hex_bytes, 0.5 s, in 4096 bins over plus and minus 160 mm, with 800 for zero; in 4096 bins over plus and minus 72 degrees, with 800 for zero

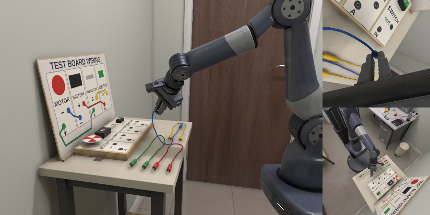R -7 249 894, -31 79 53, -63 -59 50, 10. Base. Camera 349, 0 26 97, 100 -1 0

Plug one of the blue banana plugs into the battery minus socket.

A907A871787BA3DAA5FFF800800800
